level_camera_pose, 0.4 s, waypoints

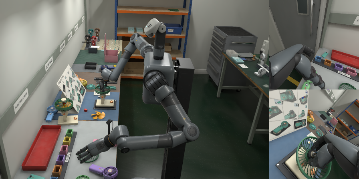R -231 986 1961, -1 100 -1, -25 1 97, 32, tips 16 21 123, 26 70 124, 6 70 124, -14 42 56. L -202 895 1069, -43 76 48, 74 -1 67, 96, tips 17 13 122, 29 -106 123, 6 -107 125, -18 -107 121. Base. Camera 1128, 2 44 90, 100 -4 0
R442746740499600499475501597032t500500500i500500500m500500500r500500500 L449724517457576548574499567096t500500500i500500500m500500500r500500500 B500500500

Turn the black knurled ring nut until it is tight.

R442747740500600500520500598018t503517497i500494499m500493498r500499501 B500500499
